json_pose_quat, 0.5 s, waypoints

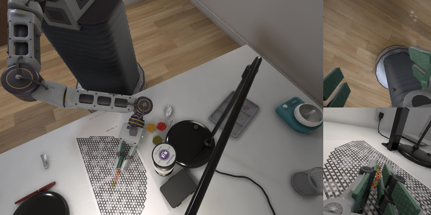R 535 -689 30, -3 -96 -27, -100 3 1, 13. L 466 141 233, 0 0 -100, 0 -100 0, 112. Camera 739 -772 691, -17 47 -87, 96 29 -4
{"right": {"position": [0.535, -0.689, 0.030], "rotation": [0.437, 0.558, -0.570, 0.416], "gripper": 0.013}, "left": {"position": [0.466, 0.141, 0.233], "rotation": [0.001, -1.000, 0.000, 0.001], "gripper": 0.112}}

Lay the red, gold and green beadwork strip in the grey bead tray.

{"right": {"position": [0.537, -0.690, 0.030], "rotation": [0.437, 0.558, -0.570, 0.415], "gripper": 0.016}, "left": {"rotation": [0.001, -1.000, 0.000, 0.000]}}
